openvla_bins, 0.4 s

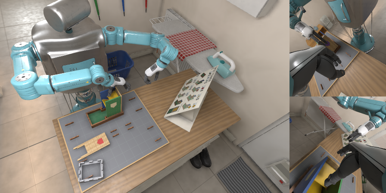R -152 -30 942, -11 60 79, 86 -35 38, 95, tips 15 -9 124, 21 101 126, 4 102 125. L 47 -102 1007, 10 52 85, 94 -34 10, 24, tips 15 -27 124, 21 -66 125, 4 -67 125. Base. Camera 1814, 12 -60 -79

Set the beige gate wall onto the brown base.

130 124 92 129 145 147 254 128 128 128 128 128 128 128 128 128 128 128 128 128 128 128 64 128 128 128 128 128 128 128 128 128 128 128 128
